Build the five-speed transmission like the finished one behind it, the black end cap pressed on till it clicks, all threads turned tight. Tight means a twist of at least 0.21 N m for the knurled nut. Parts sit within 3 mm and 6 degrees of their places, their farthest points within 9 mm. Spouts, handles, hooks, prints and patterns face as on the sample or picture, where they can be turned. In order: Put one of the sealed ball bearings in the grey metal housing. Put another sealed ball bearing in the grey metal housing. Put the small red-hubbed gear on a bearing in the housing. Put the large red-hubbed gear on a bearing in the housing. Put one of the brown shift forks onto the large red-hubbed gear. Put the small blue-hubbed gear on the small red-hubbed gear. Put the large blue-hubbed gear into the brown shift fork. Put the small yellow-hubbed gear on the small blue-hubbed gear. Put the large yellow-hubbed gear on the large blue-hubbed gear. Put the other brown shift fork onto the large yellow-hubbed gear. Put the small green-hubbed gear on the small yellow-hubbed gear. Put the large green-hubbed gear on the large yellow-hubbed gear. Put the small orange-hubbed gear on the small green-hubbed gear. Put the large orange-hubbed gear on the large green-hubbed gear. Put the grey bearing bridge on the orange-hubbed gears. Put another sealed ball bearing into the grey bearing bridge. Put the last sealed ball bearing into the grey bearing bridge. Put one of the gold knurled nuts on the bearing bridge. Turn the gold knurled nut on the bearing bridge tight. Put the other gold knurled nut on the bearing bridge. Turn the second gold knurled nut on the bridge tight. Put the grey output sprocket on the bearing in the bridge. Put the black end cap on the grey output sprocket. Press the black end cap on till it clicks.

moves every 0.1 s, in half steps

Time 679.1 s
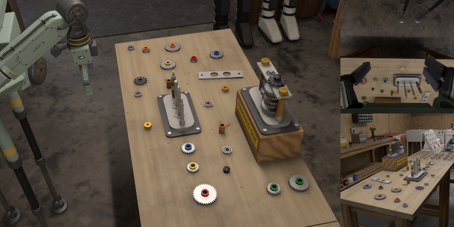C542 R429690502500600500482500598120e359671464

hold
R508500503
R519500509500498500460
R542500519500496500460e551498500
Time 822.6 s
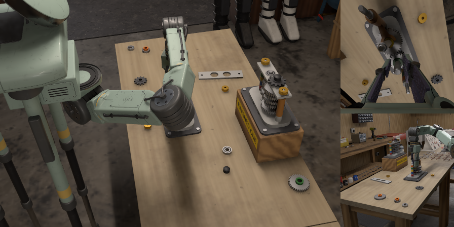C542 R497730542501600500404501527031e495676452

R500470500
R500446500
R500428498e487468504
R503430492e486470500
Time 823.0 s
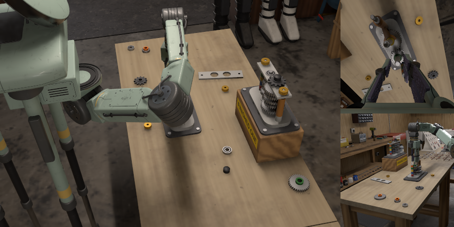C542 R497720542501600500404501527031e493672453

R507446481500500500511e484484489
R520466453e477506466
R533482424e467522442
R544494406500502502500e463536431
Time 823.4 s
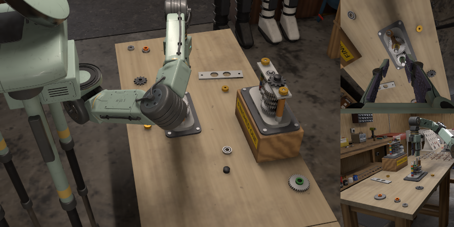C542 R501712533501600500404501527043e488672446

R551500401e460540433
R554502401e447518439
R559500400498502500500e440502446
R562500403e450504457
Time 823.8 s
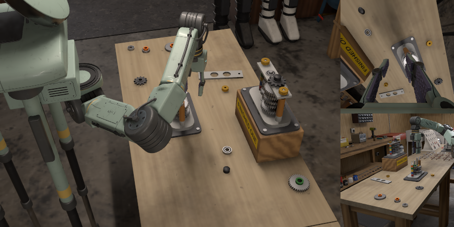C542 R512712512500600501404499528042e478677433

R568500404498502498500e455500466
R571502410498502498500e461490477
R573502413e476496486
R577506415498502500500e493510491
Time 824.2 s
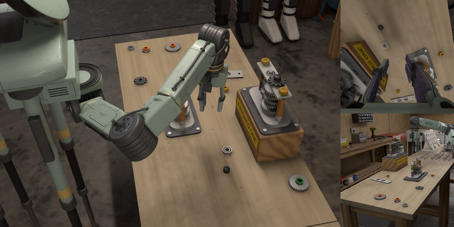C542 R527712493500600500404500529042e470677427

R582510418500504500500e507518497
R585516423e516518503
R587520429498502498500e525516510
R590524434e522498516
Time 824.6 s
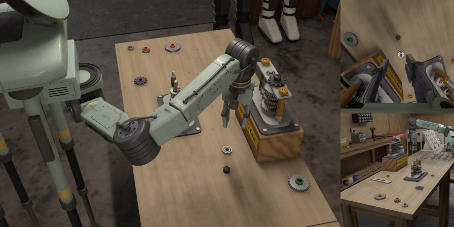C542 R544715476499600501405499531042e473681428

R594528434498502498500e526488525
R593530440498502498500e536498528
R596536443498502498500e549516534
R597542449498502498500e556522542
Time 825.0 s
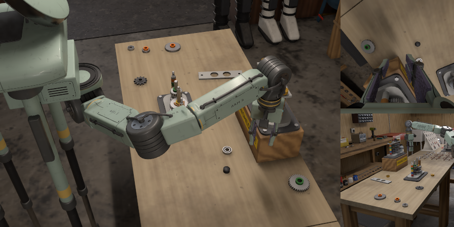C542 R563721463499600501405499533042e481681433

R597548453
R594554459498502498500
R591562464
R577572472
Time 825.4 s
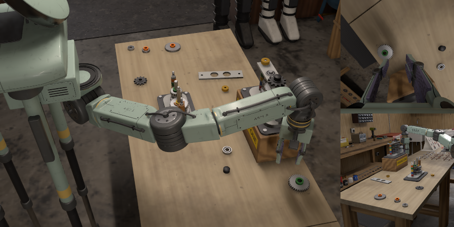C542 R583732453498600501406498534042e495688446

R560572481497502495500
R538560490
R520540499
R508520501
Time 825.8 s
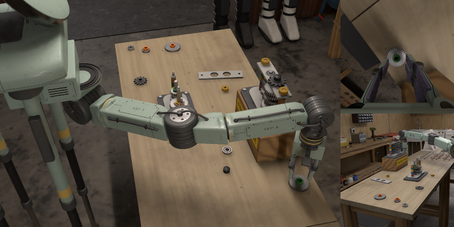C542 R591745450500600500406499535042e501695453

R504506503
hold
hold
hold
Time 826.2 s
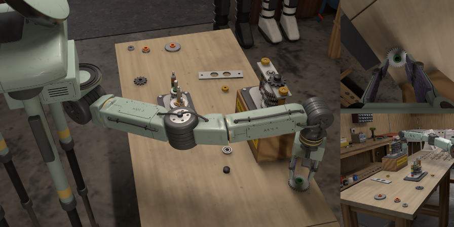C542 R591745450500600500406500535042e501696453

hold
R500506500
R500514500
R500524500
R500530500e503508496
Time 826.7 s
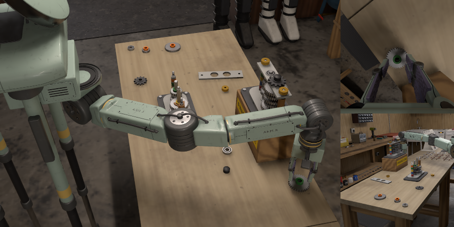C542 R591748450500600500406500535042e501697452

R500526500
R500516500500500500500
R500508500
hold
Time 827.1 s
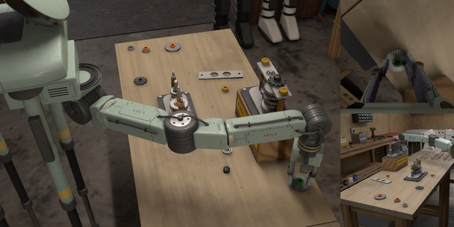C542 R591752450500600500406500535042e501698452

hold
R500500500500500500470
hold
hold
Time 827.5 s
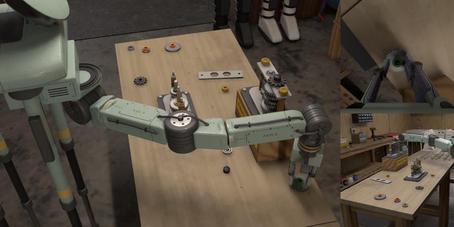C542 R591752450500600500406500535035e501698452

hold
hold
hold
hold
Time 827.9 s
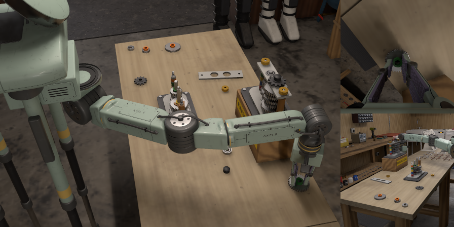C542 R591752450500600500406500535023e501698452

hold
R500498500
R500486500
R498468500
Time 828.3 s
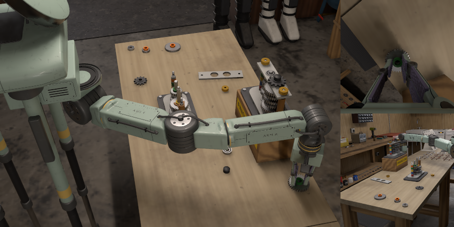C542 R591751450500600500406500535022e501698452

R491440505
R482416511
R466404521500502500500e475448478
R453404529e463448466
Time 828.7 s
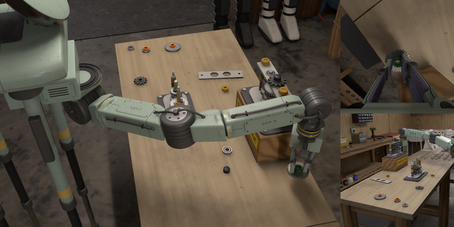C542 R588736453500600500406501535022e498690450

R441412539e456452460
R431418548502502502500e453456462
R426430555e455460466
R423440560502502502500e456466469
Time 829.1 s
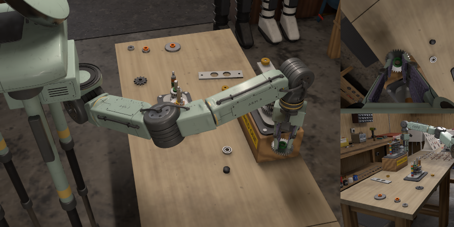C542 R574719462501600499407501536022e489681441

R420452570502502502500e460470473
R421464574502502502500e465476478
R421478584502502502500e470482483
R423488589e478486488
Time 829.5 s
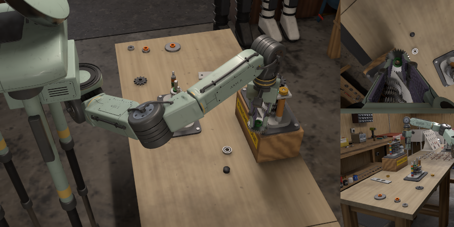C542 R557711477501600499407501538022e481675436

R429496590502504502500e487488496
R430498596e495486503
R433498599e504486511
R439500602e511486518
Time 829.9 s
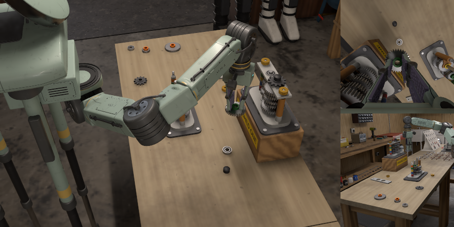C542 R543710496500600499408501539022e479672436

R447500599502502500500e516482527
R455500590e520482530
R469498566e516486525
R481498542
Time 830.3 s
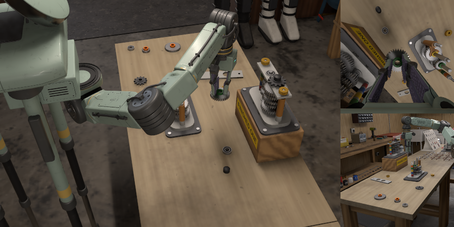C542 R533710514501600499408501540022e482668442

R493500521
hold
hold
hold
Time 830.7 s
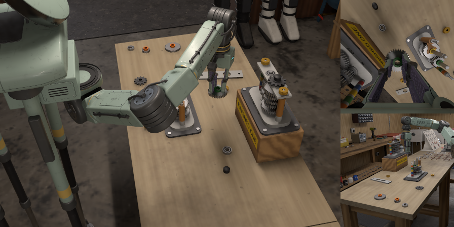C542 R532711517500600500408500540022e483668443

B497502500
B487508500
B473517500
B461524500
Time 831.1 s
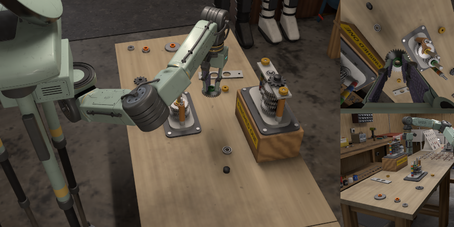C542 R525711520500600500408500540022e478668445

B454528500
B452530500
B456527500
B464523500
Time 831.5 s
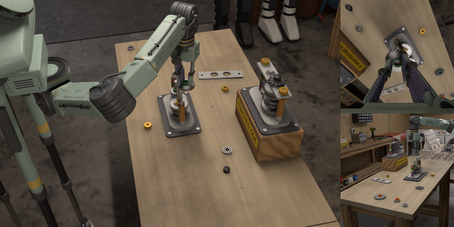C542 R503711528500600500408500540022e457668453

B477514500
B491505500
hold
hold
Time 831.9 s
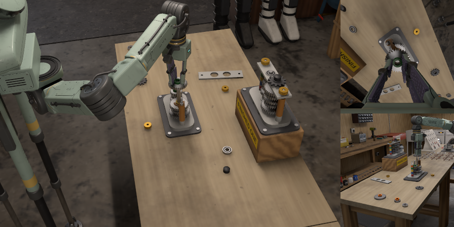C542 R499711529500600500409500540022e450668456

hold
hold
hold
R500500500
R500504502500496500500
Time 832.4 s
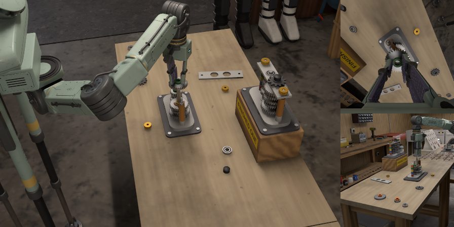C542 R499711529500600500408500540022e450668456

R502510502500494500500
R502516502
R502520500500498500500
R500522500
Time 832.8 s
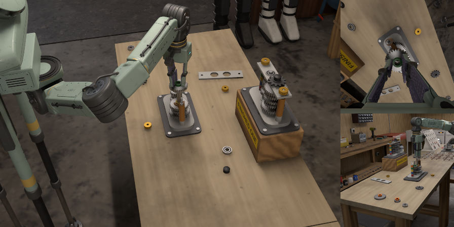C542 R499714530500600500407500538022e451670455

R500526500
R500536500
R500546500e501516492
R500554500e501516492
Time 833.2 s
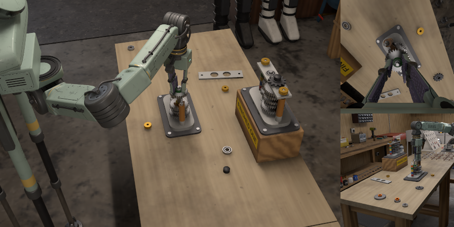C542 R499722530500600500407500537022e452674454

R500550500
R500536500
R498520500
R498508500
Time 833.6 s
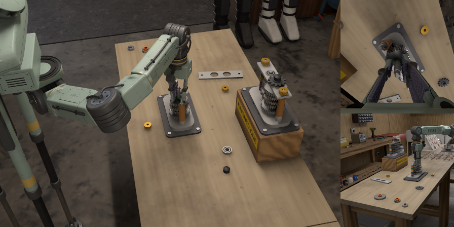C542 R499730530500600500407500537022e452677453

hold
R500500500
hold
R500502500500500500510
R500502500500500500509
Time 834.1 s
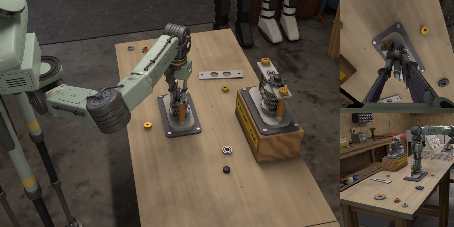C542 R499731530500600500407500537024e452677453

hold
R500500500
R500498500
R500486500
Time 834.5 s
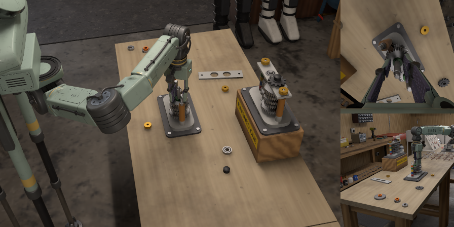C542 R499730530500600500407500537032e453677453

R500470500
R500446500e492470509
R500428502
R497426506
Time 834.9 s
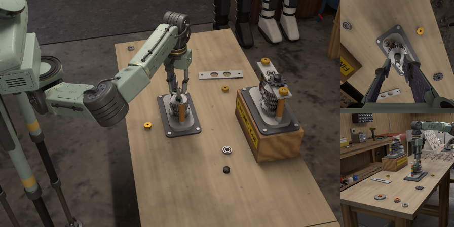C542 R499718530500600500407500537032e451672454

R495442515500500500511
R489456543
R478466573e537494549
R470480594e547500560
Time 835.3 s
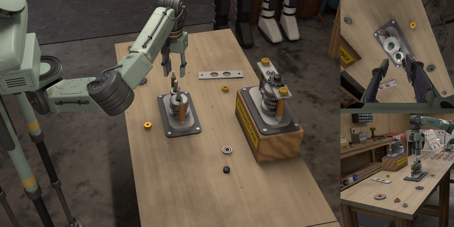C542 R496709541500600500407500537043e455669461

R467492602e542492568
R466498608500498500500
R464502612e549506583
R466506610e547512585
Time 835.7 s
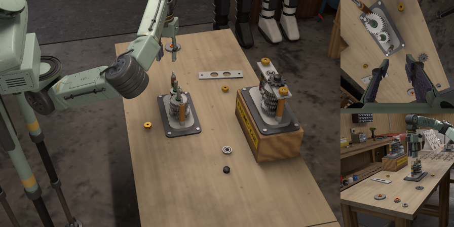C542 R489709564500600499407500537043e464668477

R466508610e537504587
R466510608e524494589
R467514606
R466520608502498500500e529522598
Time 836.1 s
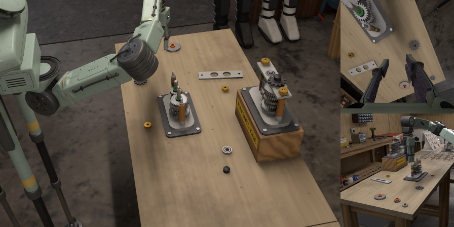C542 R482711586500600499407501537043e471668496

R469522606e527530598
R467528606e515520598
R467530604e502510598
R467534602e498514599
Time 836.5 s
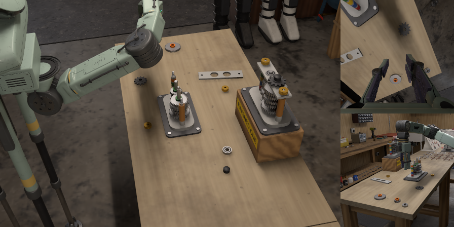C542 R474717609500600499407500536043e474672518

R469538600e495520594
R472544599502498500500e489520591
R470550596e485524591
R473556593e482528584
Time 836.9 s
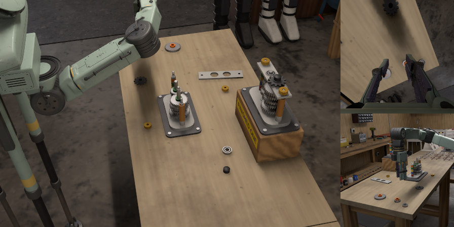C542 R468727630499600499406500535043e472677538

R474564585
R481572570
R485574552
R493558529
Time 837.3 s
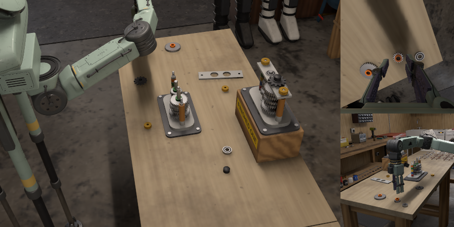C542 R463741643499600499406500535043e468685553

R498542514
R502518502
R502506500
Re498490498
